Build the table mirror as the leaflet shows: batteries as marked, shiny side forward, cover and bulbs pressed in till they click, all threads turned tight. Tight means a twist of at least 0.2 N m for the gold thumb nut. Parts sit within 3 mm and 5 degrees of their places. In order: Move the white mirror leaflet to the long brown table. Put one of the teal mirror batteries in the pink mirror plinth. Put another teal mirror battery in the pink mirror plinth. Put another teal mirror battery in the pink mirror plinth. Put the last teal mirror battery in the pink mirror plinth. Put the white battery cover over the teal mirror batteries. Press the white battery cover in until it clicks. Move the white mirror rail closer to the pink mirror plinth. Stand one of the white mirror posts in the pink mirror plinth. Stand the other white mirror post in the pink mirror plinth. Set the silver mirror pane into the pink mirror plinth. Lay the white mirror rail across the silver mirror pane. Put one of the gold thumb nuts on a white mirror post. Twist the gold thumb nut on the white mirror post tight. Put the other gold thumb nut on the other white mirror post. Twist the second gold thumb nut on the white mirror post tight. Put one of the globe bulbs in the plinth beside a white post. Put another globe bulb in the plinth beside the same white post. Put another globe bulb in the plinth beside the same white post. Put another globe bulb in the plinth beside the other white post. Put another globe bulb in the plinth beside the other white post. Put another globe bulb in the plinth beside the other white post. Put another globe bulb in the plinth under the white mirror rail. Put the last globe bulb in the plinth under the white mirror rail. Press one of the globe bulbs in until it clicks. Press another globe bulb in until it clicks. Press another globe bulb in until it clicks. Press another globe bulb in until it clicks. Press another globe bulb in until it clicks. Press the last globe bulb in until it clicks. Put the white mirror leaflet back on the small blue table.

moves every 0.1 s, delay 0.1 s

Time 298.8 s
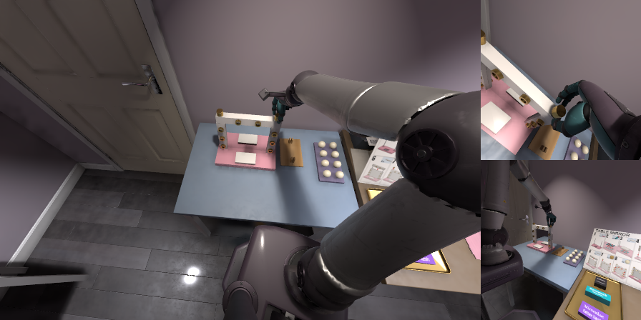C558 R537622377500600500488500599034t515522624i524571625m506571625r490541560l478540555e551531271

R501499498500486500500m500500501r500500502l500500502
R501499499500486500500r500500502
R501499499500486500500r500500502l500500502
R501499499500486501500r500500502
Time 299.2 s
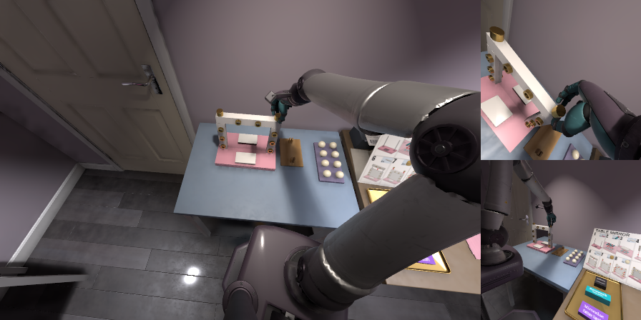C558 R537622377501600500472500596034t515522624i523571626m506571626r490541563l478540557e556531272

R501499499500486501500r500500502l501500502
R500499498500484500500r500500502
R500499499500471500500
R500499499500454500500r500499501l500500501
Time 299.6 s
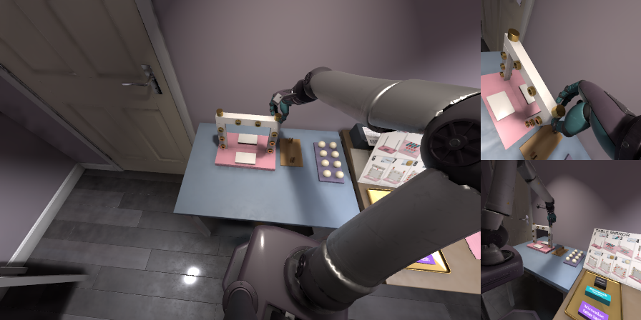C558 R537622377501600500453501588034t515522624i523571626m506571626r490541565l479540559e561533275

R502499500500440501500r500499501
R502498499500432502500
R502498499500428502500
R501499499500427501500t500501501i500497500m500497500
